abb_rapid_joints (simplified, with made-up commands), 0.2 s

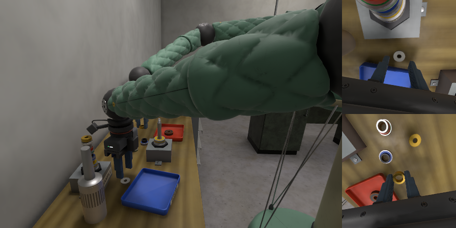R joints 87 -1 -110 73 -88 69 -18, 789 242 69, 0 0 -100, 100 3 0, 24. L joints 71 70 -92 101 79 -72 35, 706 521 48, 0 1 -100, 3 -100 -1, 42. Torso joints 749. Camera 402 959 414, 31 -89 -34, -94 -34 1
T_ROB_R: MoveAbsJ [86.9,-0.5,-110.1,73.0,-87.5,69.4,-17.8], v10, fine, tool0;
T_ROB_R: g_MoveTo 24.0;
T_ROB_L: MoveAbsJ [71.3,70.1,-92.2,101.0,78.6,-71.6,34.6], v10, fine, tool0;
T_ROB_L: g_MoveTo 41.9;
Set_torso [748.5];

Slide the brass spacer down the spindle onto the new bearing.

T_ROB_R: MoveAbsJ [89.5,-1.2,-108.5,76.5,-86.4,71.6,-14.3], v300, fine, tool0;
T_ROB_R: g_MoveTo 0.0;
T_ROB_L: MoveAbsJ [71.3,70.1,-92.2,100.9,78.6,-71.6,34.5], v10, fine, tool0;
